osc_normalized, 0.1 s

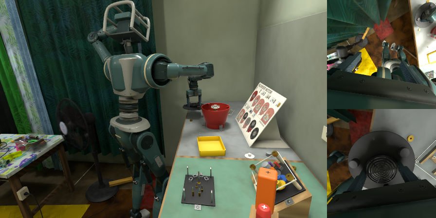R 516 -76 96, 0 -1 -100, 90 -43 0, 85. L 247 252 523, 0 0 -100, 0 -100 0, 110. Base. Camera -626 -987 541, 63 71 -30, 73 -68 -8

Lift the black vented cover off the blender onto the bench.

[0.005, 0.014, -0.110, 0.000, 0.000, 0.000, -0.43, 0.000, 0.000, 0.000, 0.000, 0.000, 0.000, -1.00, 0.000, 0.000, 0.000]
